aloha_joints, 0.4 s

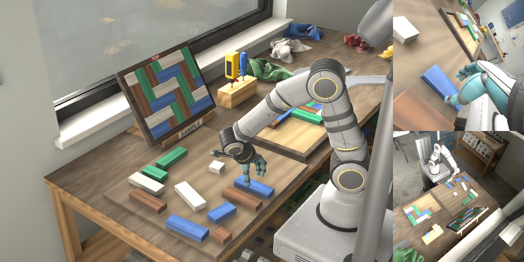R joints -24 12 -2 126 -34 68 129, 346 19 55, -14 0 -99, 3 -100 0, 52, tips 13 7 104, 17 72 106, 3 72 105. Torso joints 482. Base. Camera -294 1040 959, 55 -65 -52, -78 -63 -3
[-0.427, 0.213, -0.032, 2.197, -0.593, 1.181, 2.249, 0.65, 0.013, 0.007, 0.104, 0.017, 0.072, 0.106, 0.003, 0.072, 0.105, 0.482, 0.000, 0.000, 0.000]

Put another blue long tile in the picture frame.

[-0.429, 0.239, -0.032, 2.204, -0.597, 1.154, 2.268, 0.65, 0.013, 0.007, 0.105, 0.017, 0.071, 0.106, 0.004, 0.072, 0.105, 0.482, 0.000, 0.000, 0.000]
